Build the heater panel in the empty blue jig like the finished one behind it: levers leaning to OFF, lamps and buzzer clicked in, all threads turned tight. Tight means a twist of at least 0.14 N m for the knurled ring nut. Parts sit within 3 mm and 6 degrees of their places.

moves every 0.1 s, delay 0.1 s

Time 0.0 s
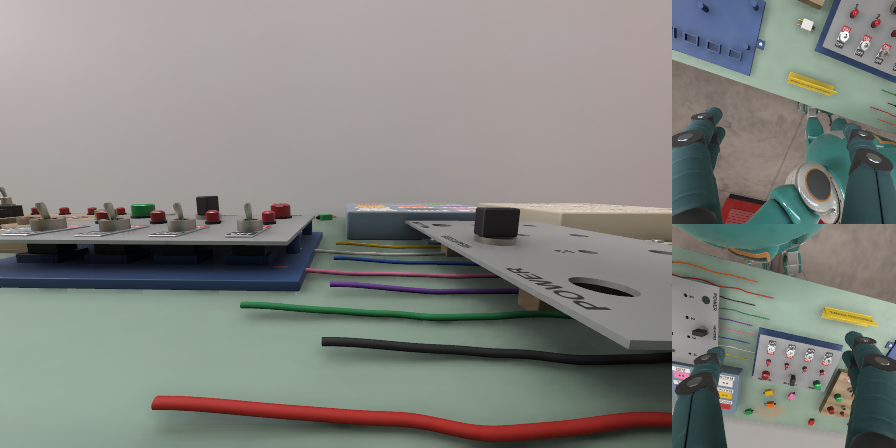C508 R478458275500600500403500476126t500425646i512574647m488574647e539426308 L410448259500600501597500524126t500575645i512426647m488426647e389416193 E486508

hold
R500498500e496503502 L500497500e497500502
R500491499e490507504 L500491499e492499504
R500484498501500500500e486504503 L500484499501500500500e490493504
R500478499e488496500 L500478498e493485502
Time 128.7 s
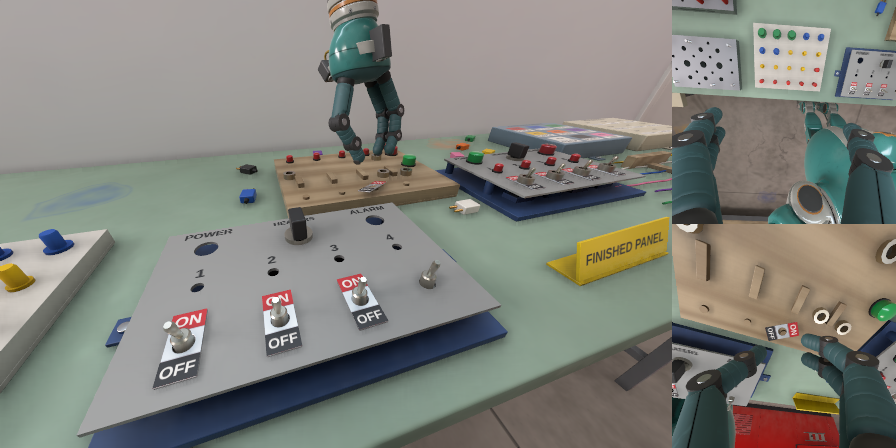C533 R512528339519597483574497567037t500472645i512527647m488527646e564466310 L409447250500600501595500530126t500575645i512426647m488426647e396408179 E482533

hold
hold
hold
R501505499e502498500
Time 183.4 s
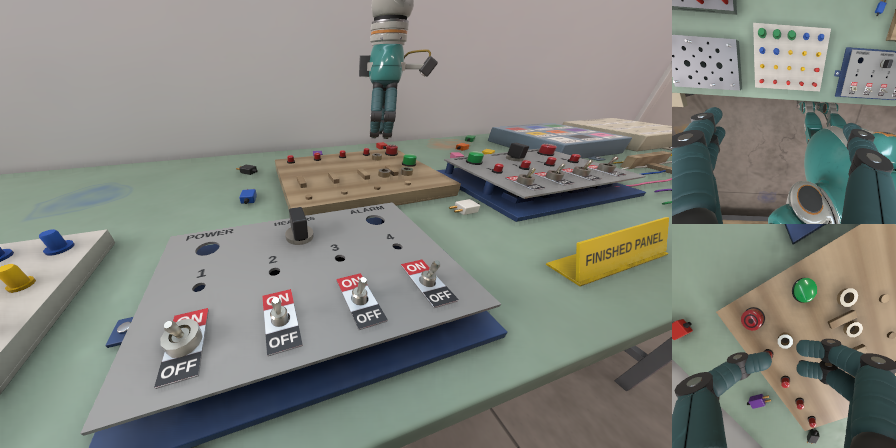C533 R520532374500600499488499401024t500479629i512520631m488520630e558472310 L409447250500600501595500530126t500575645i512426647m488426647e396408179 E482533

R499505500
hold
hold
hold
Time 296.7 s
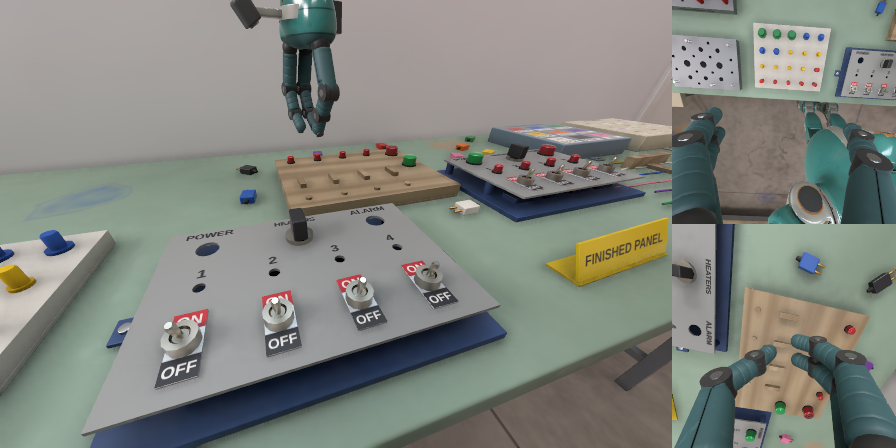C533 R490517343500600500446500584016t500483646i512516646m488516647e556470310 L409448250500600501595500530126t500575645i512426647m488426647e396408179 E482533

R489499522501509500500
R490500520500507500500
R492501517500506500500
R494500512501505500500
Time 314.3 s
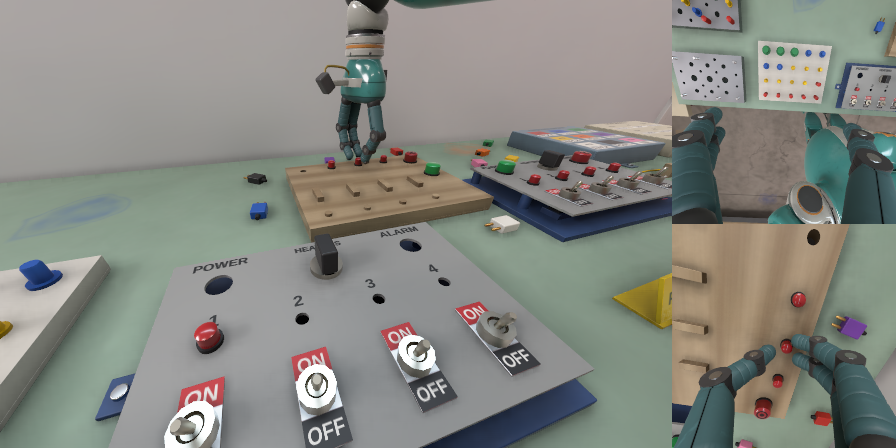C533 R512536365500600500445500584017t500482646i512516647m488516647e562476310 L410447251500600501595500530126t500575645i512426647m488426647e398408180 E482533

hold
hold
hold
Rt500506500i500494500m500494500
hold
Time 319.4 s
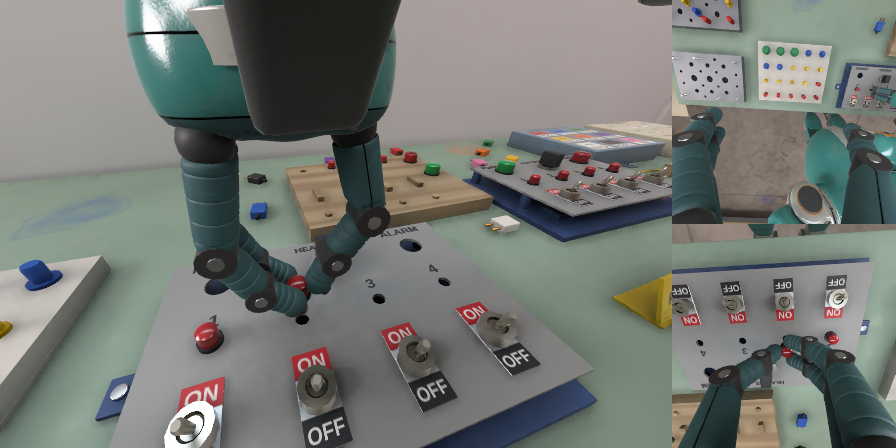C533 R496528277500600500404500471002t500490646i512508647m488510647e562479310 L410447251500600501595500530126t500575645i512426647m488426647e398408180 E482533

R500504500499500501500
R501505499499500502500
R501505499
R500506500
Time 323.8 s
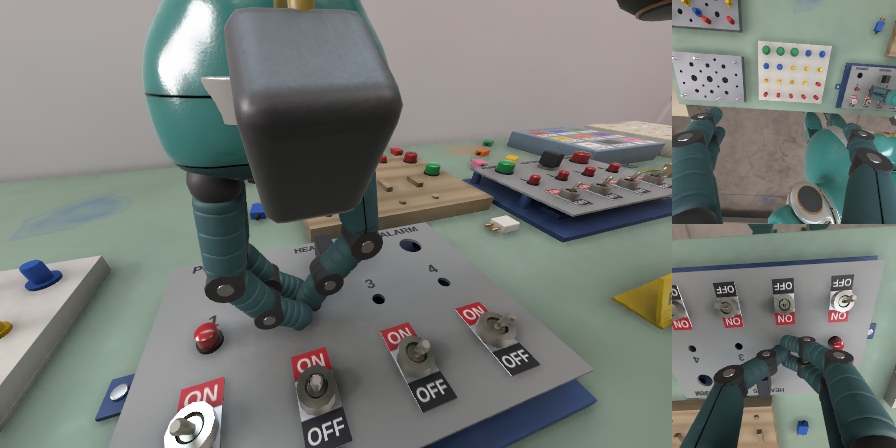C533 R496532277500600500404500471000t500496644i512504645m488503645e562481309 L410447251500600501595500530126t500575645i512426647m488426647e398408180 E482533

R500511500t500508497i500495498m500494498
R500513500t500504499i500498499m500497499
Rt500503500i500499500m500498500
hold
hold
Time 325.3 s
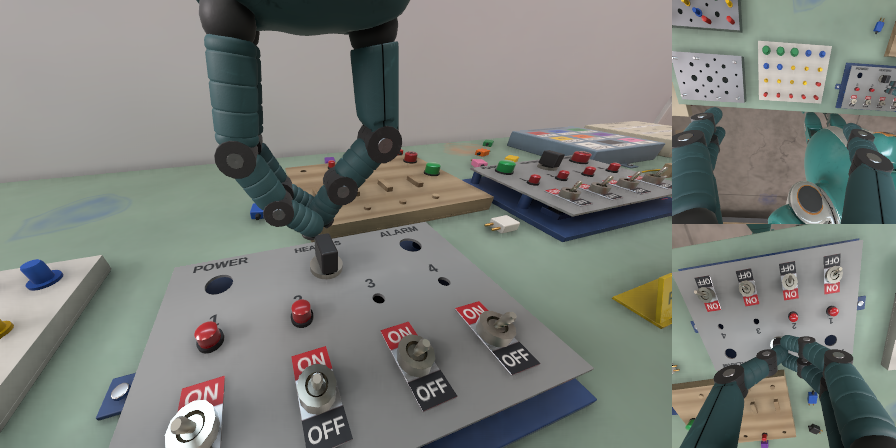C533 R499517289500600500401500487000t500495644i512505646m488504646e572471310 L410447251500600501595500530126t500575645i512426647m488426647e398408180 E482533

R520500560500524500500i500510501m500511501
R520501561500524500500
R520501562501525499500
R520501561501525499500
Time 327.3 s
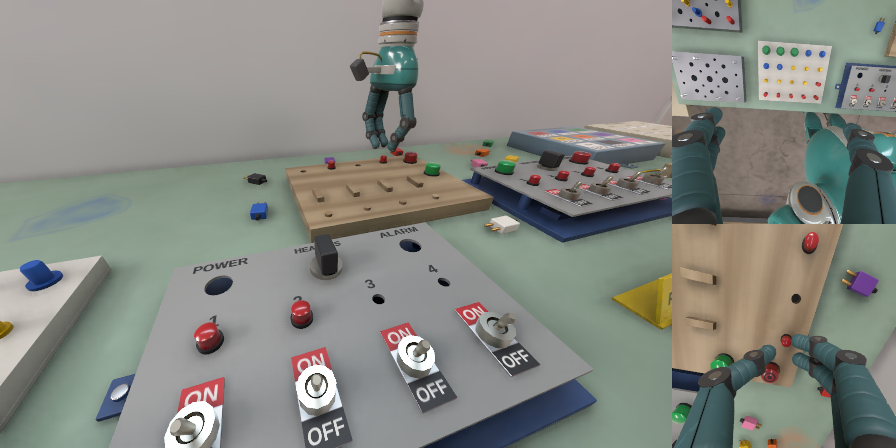C533 R525530369500600500445500584017t500483645i512516647m488516647e570473310 L410447251500600501595500530126t500575645i512426647m488426647e398408180 E482533

R501509500
R501514500
R500516500
R500512500
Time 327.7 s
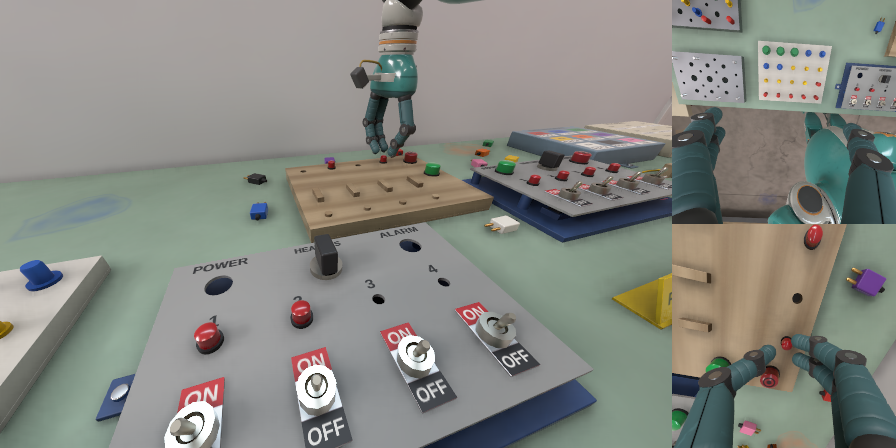C533 R525535369500600500445500584017t500483645i512516647m488516647e570475310 L410447251500600501595500530126t500575645i512426647m488426647e398408180 E482533

R500505500
R500502500
hold
hold
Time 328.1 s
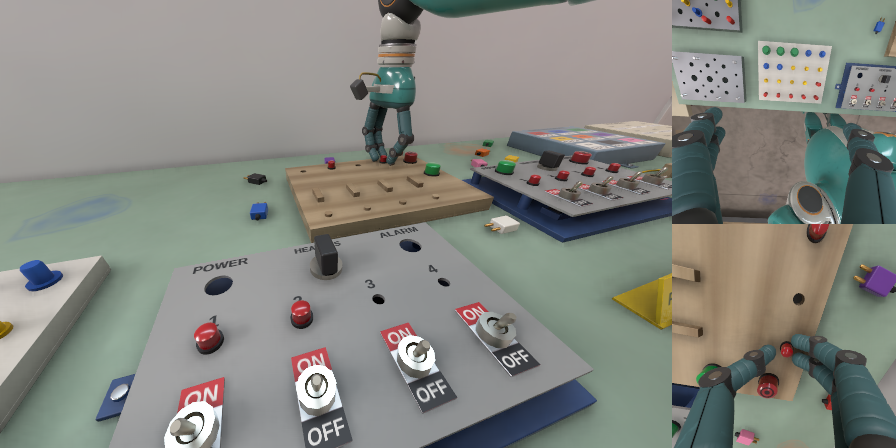C533 R525537369500600500445500584016t500483645i512516647m488516647e570476310 L410447251500600501595500530126t500575645i512426647m488426647e398408180 E482533

hold
Ri500501500
Rt500505500i500495500m500495500
hold
Ri500495500m500495500
Rt500505500i500495500m500495500
Ri500495500m500495500
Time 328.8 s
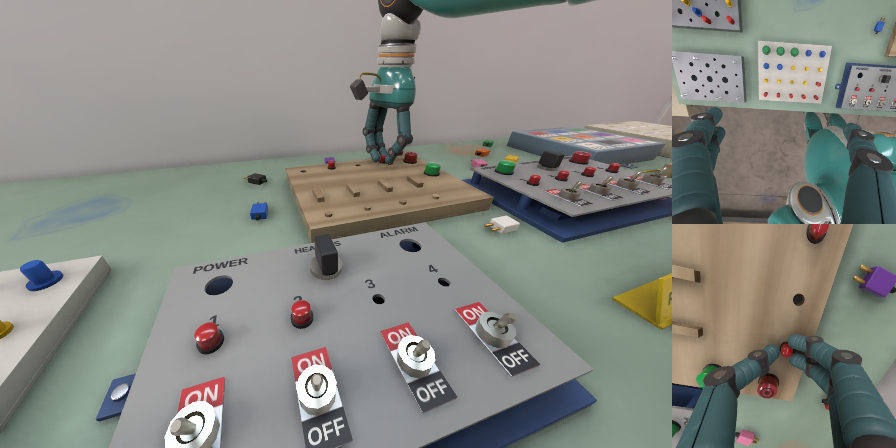C533 R525537369500600500445500584007t500487645i512512647m488512647e570476310 L410447251500600501595500530126t500575645i512426647m488426647e398408180 E482533

R500501500500501499500t500505500i500495500m500495500
Rt500499500i500494500m500499500
Rt500504498i500498498m500497498
Rt500505497i500497498m500496498
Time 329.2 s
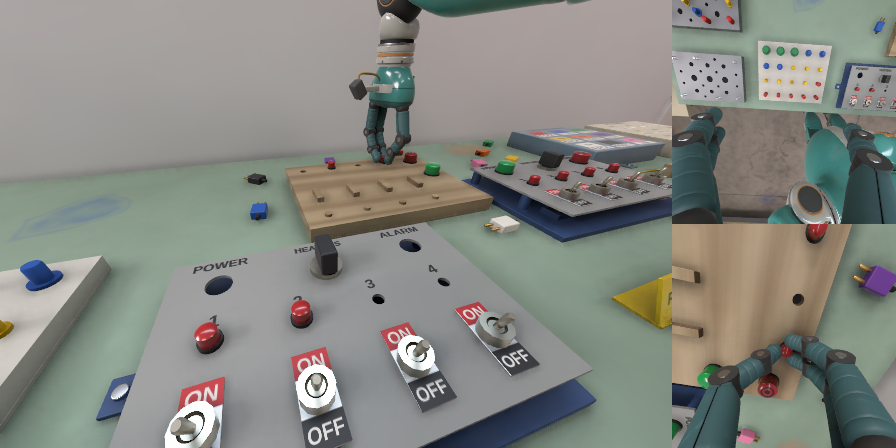C533 R525537370500600500446500584004t500488646i512508648m488510647e569476310 L410447251500600501595500530126t500575645i512426647m488426647e398408180 E482533

Rt500507497m500495498
Rt500506498
hold
hold
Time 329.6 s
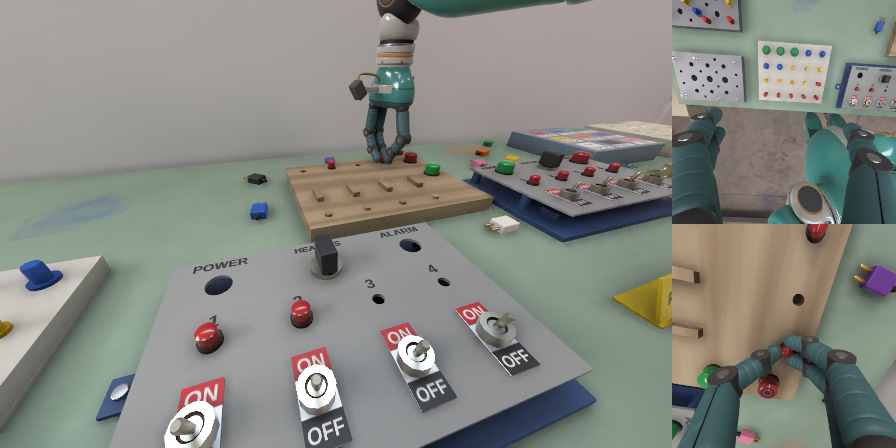C533 R525537369500600500446500584002t500490645i512508646m488509647e569476310 L410447251500600501595500530126t500575645i512426647m488426647e398408180 E482533

R501496500
R500490500
R500479500
R499471499500499500500
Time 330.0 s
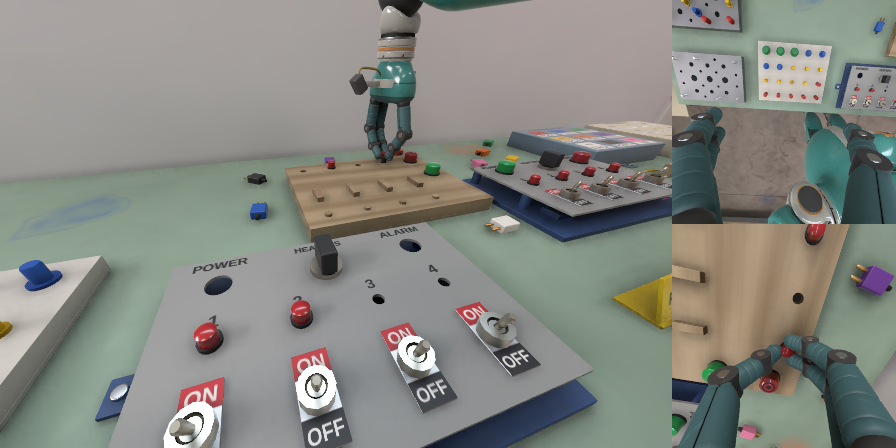C533 R525532369500600500446500584002t500490645i512508647m488510647e570474310 L410447251500600501595500530126t500575645i512426647m488426647e398408180 E482533

R499468494500497500500
R498468487500494500500
R496475475500489500500
R493484462499484500500e525493496
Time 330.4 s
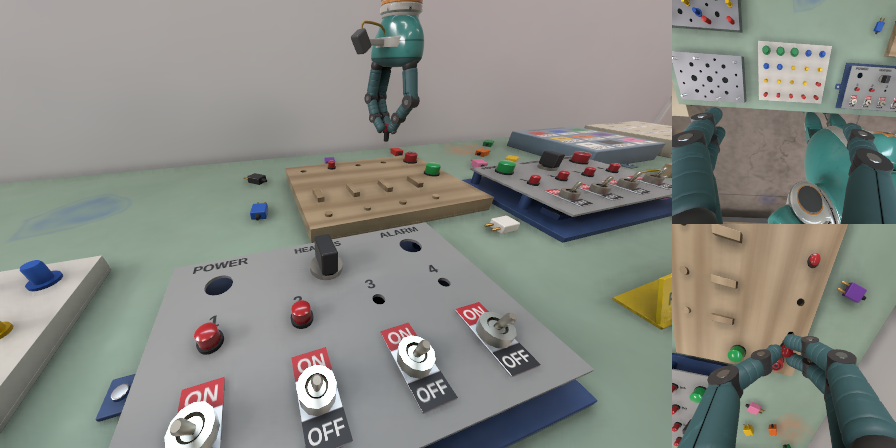C533 R524519363500600501438500578002t500490645i512508647m488510647e575469310 L410447251500600501595500530126t500575645i512426647m488426647e398408180 E482533

R491493450499479500500
R490498443499476500500
R490500440499474500500
R489500439499474501500
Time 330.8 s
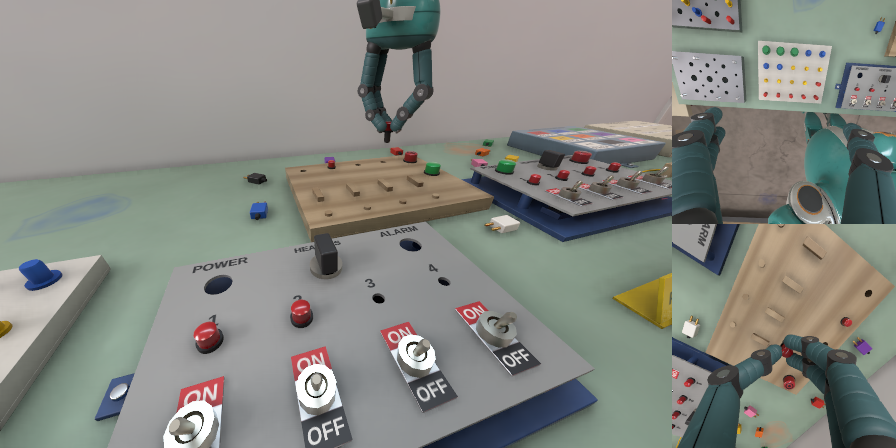C533 R520517339501600501415500552002t500490645i512508647m488510647e586468307 L410447251500600501595500530126t500575645i512426647m488426647e398408180 E482533

R489500439499474501500
R489501440499474500500e504499498
R489501440499474500500
R489500440499474500500
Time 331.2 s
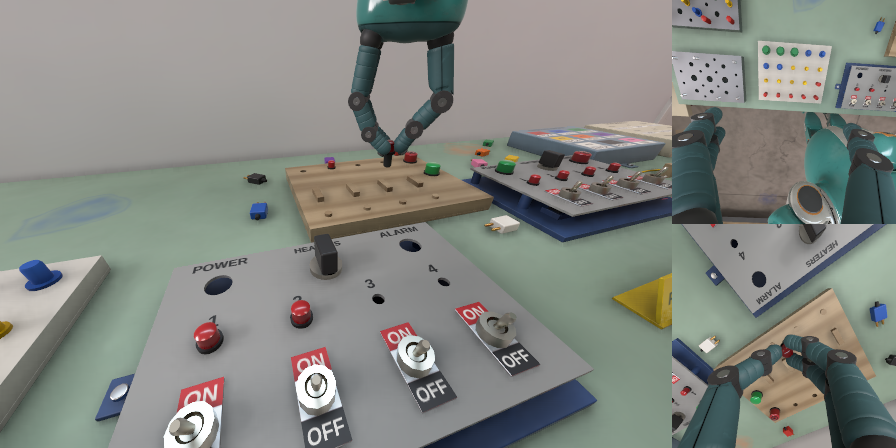C533 R516517313500600501401500515002t500490645i512508647m488510647e589468306 L410447251500600501595500530126t500575645i512426647m488426647e398408180 E482533

R489501439498474500500
R489502443499475500500
R491508452499479500500
R493515463499485500500
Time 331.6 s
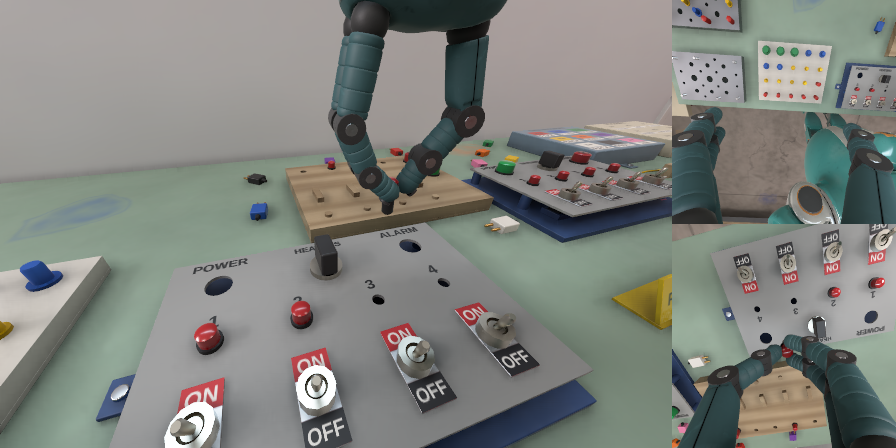C533 R511519288500600500402500479002t500490645i512508647m488510647e582471308 L410448251500600501595500530126t500575645i512426647m488426647e398408180 E482533

R496520477499491500500
R498520489500495500500
R499517496
R500512500
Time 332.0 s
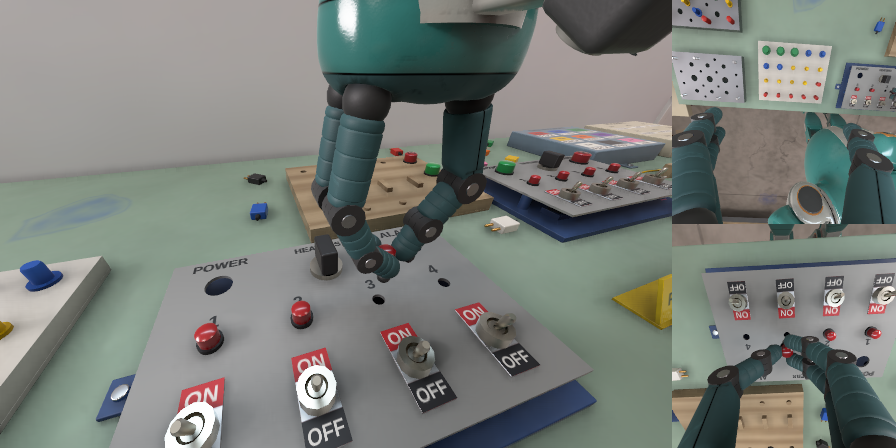C533 R510527282500600500405500470002t500490645i512508647m488510647e579477308 L410447251500600501595500530126t500575645i512426647m488426647e398408180 E482533

R500506501
hold
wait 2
R500502499499500501500
R500504499499500503500
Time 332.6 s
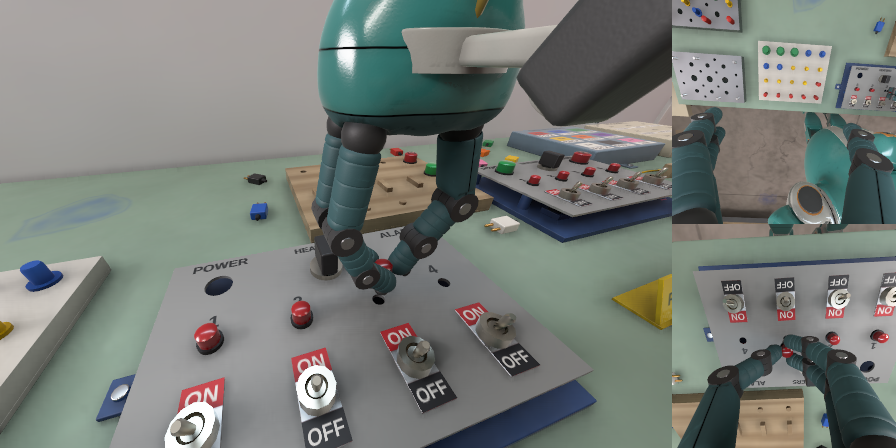C533 R510528282500600500405500470002t500490645i512508647m488510647e580478308 L410447251500600501595500530126t500575645i512426647m488426647e398408180 E482533

R500505499499500503500
R500505500
R500506500
R500506500
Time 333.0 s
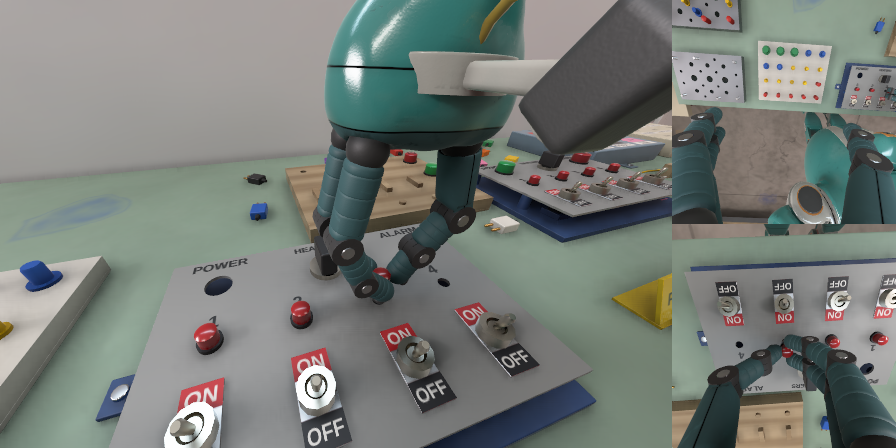C533 R510531281497600499405497470002t500490645i512508647m488510647e582480307 L410447251500600501595500530126t500575645i512426647m488426647e398408180 E482533

R500505500
R500505500
R500504500
R500503500
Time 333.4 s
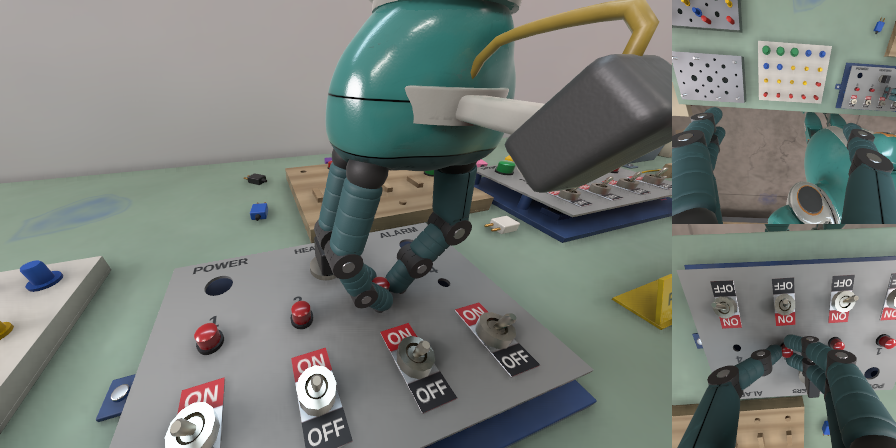C533 R510533281497600499405497470002t500490645i512508647m488510647e582481307 L410447251500600501595500530126t500575645i512426647m488426647e398408180 E482533

R500502500
hold
hold
Ri500496499
Rt500502499i500499499m500498499
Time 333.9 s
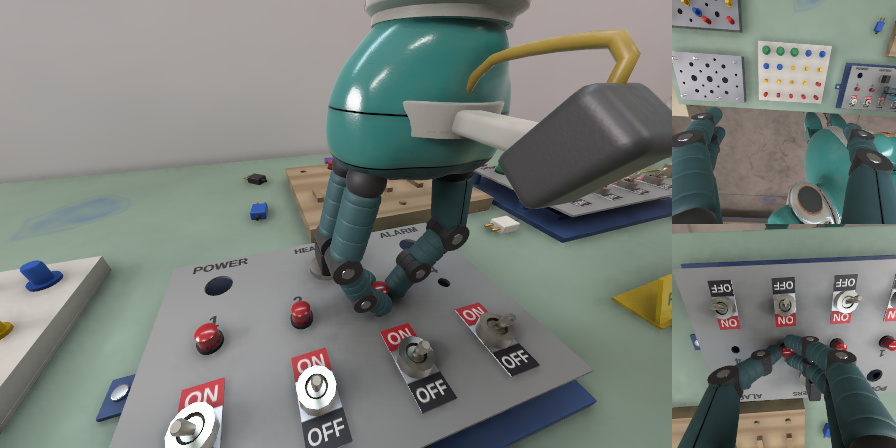C533 R510534281497600499405497470002t500490645i512508647m488510647e582482307 L410447251500600501595500530126t500575645i512426647m488426647e398408180 E482533

Rt500498500i500503500m500502500
Rt500495500i500506500m500504500
Rm500504500
Ri500505500m500504500
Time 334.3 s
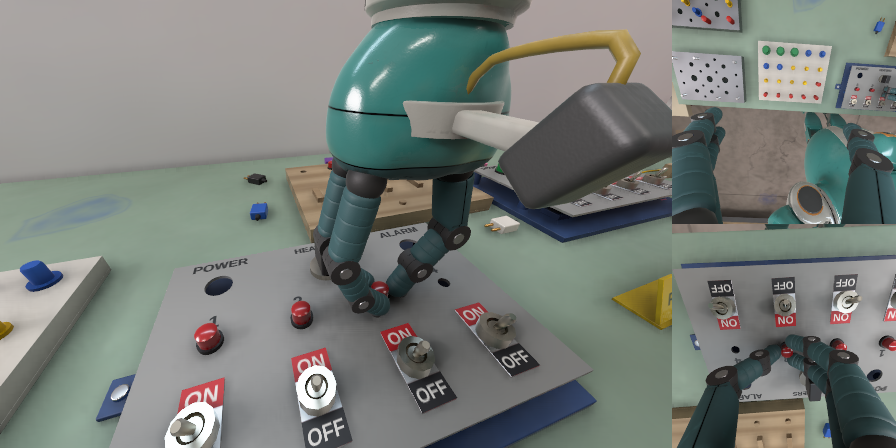C533 R510534281497600499405497470008t500487645i512512647m488512647e582482307 L410448251500600501595500530126t500575645i512426647m488426647e398408180 E482533

Ri500502500m500502500
hold
hold
R500497500501500498500
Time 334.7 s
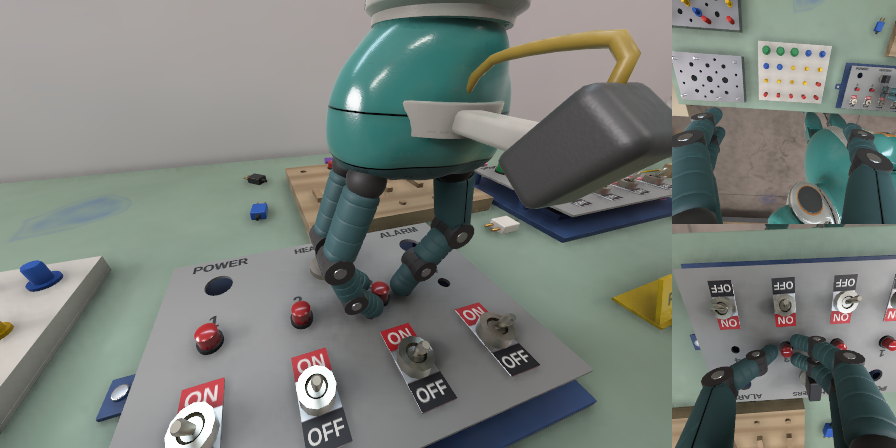C533 R510534281497600499405497470013t500485645i512515647m488515647e582482307 L410448251500600501595500530126t500575645i512426647m488426647e398408180 E482533

R499493500501500497500
R499491500
R500492500500500499500
hold
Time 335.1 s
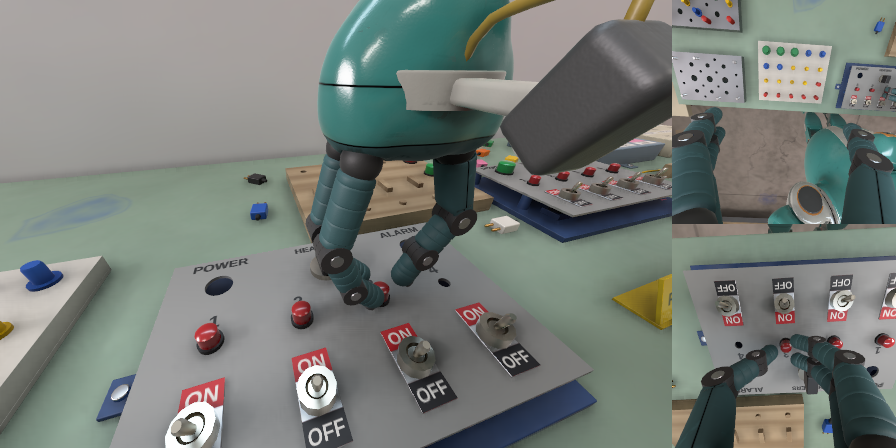C533 R510530281500600500405500470013t500485645i512515647m488515647e579479308 L410448251500600501595500530126t500575645i512426647m488426647e398408180 E482533

R500499500
Rt500504500i500496500m500495500
Rt500505500i500495500m500494500
Rt500505500i500495500m500494500
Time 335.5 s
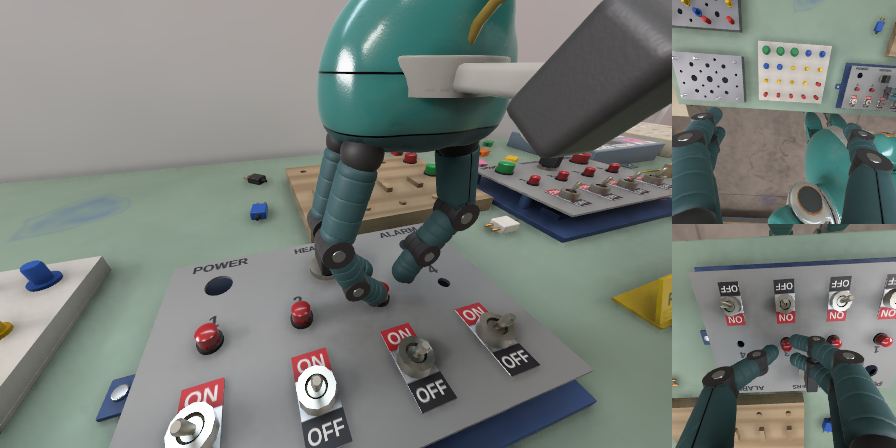C533 R510530281500600500405500470009t500487645i512513647m488513647e579479308 L410448251500600501595500530126t500575645i512426647m488426647e398408180 E482533

Rt500505500i500495500m500494500
Rt500505500i500495500m500494500
Rt500504500i500495500
Rt500503499i500497499m500497499
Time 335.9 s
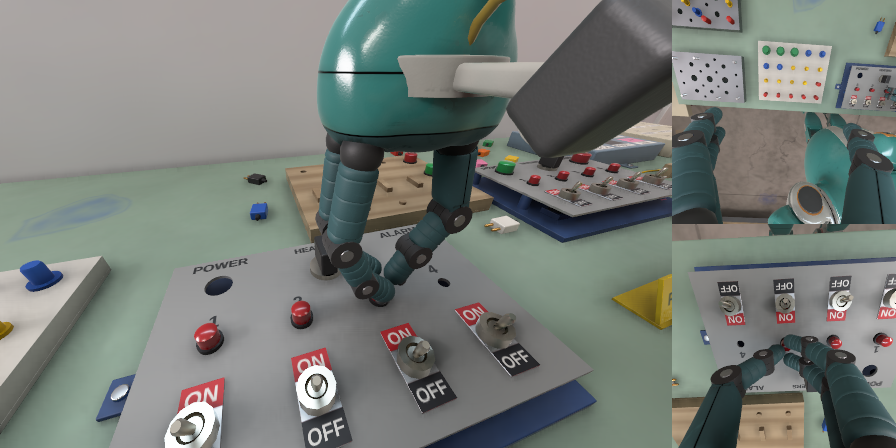C533 R510530281500600500405500470000t500493645i512507647m488506647e579479308 L410448251500600501595500530126t500575645i512426647m488426647e398408180 E482533

R500501500t500507497i500494498m500494497
R500502500t500510495i500492496m500492496
R500504500t500507497i500494498m500494497
R500506500t500501500i500499500m500498500
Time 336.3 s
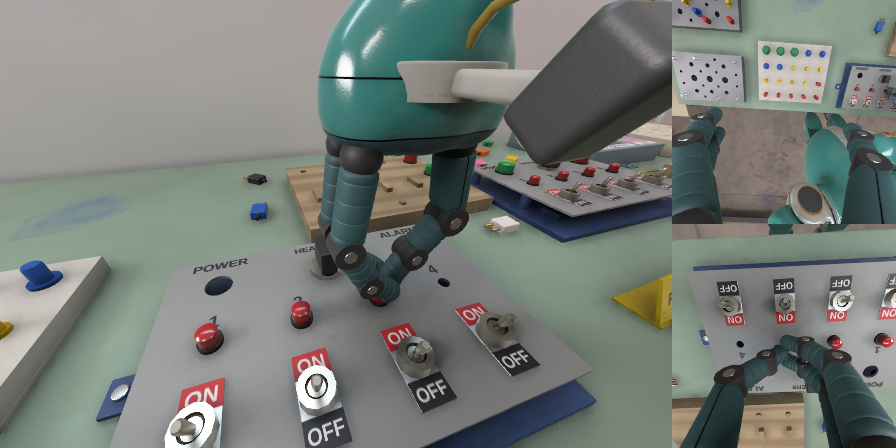C533 R510531281500600500405500470000t500496644i512504646m488503646e579480308 L410448251500600501595500530126t500575645i512426647m488426647e398408180 E482533

R500508499
R500509499t500504498i500497498m500495498
R500512499t500508496i500494497m500493496
R501513500t500509496i500494497m500492496
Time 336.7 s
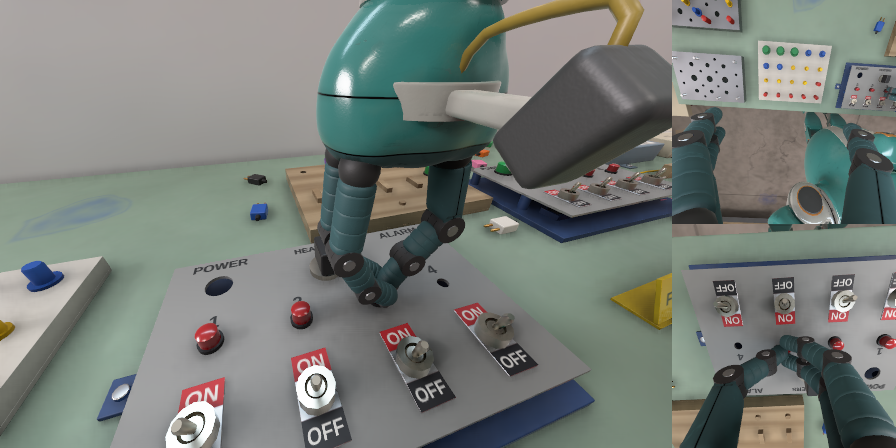C533 R508533281500600500405500469000t500496644i512504645m488503646e578482308 L409449250500600501595500531126t500575645i512426647m488426647e397409179 E482533

R501513500
Rm500493497
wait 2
R500507499
R500500499
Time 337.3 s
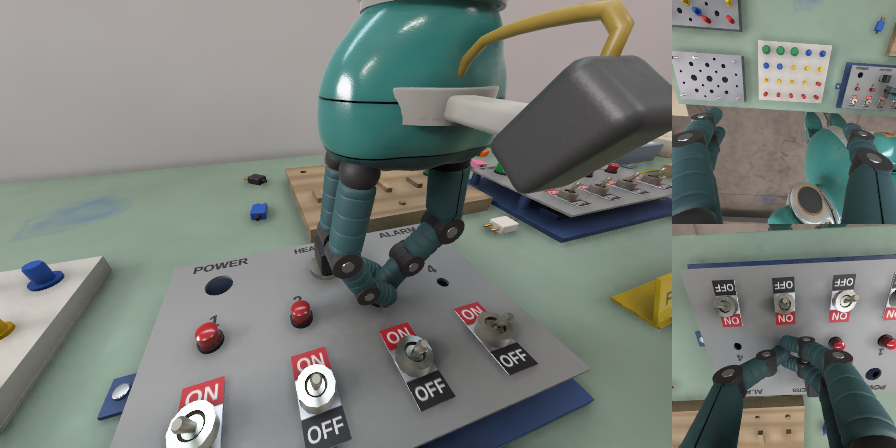C533 R510532282500600500405500470000t500496643i512504645m488503646e579481308 L410448252500600501595500530126t500575645i512426647m488426647e398408180 E482533

R500488500
R499475501500501500500i500494498
R498468509500504500500
R497471520500508500500
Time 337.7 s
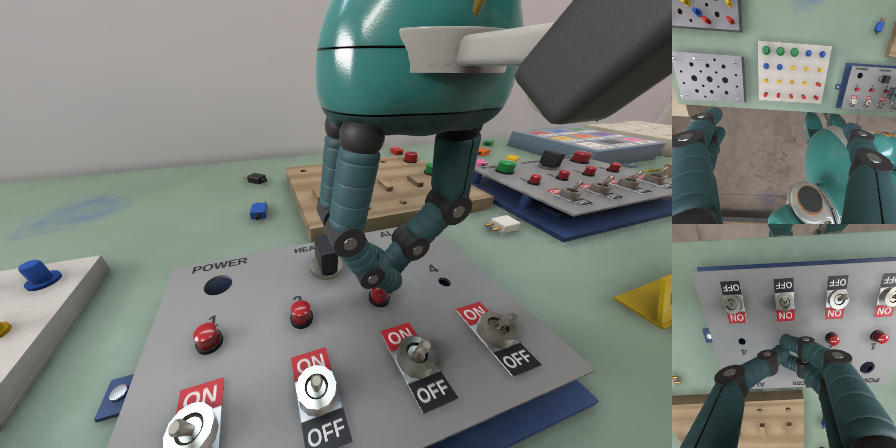C533 R510526282500600500405500470000t500497644i512504645m488503646e579477308 L410447251500600501595500530126t500575645i512426647m488426647e398408180 E482533

R496480535500514500500t500502498i500498498m500498498
R494489548500520500500t500493500i500507500m500507500
R493496557500523500500t500487501i500512501m500513501
R492499561500525500500t500487502i500512501
